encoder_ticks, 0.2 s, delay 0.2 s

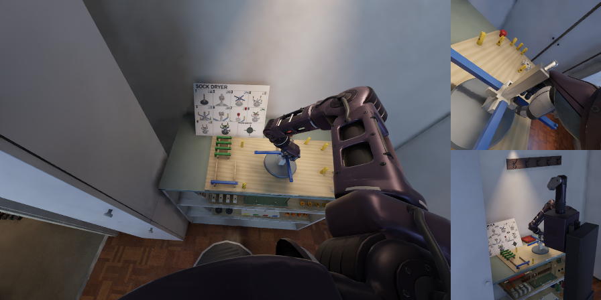R joints 93 38 -145 79 85 -76 154, 449 -378 129, -8 -5 -100, -35 -93 7, 21, tips 13 22 105, 20 56 106, 5 56 105, -8 34 53, -18 33 47. Torso joints 899. Base. Camera 124 -18 711, 59 -12 -80, -20 -98 0
3103,2481,402,2948,3016,1183,3801,21,13,22,105,20,56,106,5,56,105,-8,34,53,-18,33,47,899,0,0,2048

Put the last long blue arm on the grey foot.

3181,2506,400,3055,2990,1148,3814,21,13,22,105,19,57,106,5,56,105,-8,34,54,-17,33,49,899,0,0,2048
